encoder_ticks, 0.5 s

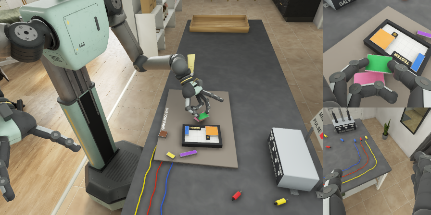R joints 48 125 -49 134 -31 -14 -154, 475 -537 1265, 81 -20 -56, -15 -98 13, 126, tips 0 -75 145, 23 74 147, 0 74 147, -23 74 147. L joints 17 6 -11 101 -47 -57 122, 648 40 996, 64 -42 -64, -55 -83 -1, 32, tips 0 28 142, 23 -104 128, 0 -22 147, -23 22 98. Torso joints 846. Base. Camera 839 -632 1634, -39 65 -66, 89 46 -7
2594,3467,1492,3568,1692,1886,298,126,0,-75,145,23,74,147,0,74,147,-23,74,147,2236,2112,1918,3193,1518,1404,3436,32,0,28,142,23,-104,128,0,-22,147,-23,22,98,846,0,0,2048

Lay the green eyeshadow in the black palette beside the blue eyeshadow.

2595,3468,1491,3569,1692,1886,297,126,0,-75,145,23,74,147,0,74,147,-23,74,147,2370,2083,1947,3008,1259,1527,3422,17,0,22,140,23,-104,128,0,-10,143,-23,22,98,846,0,0,2048
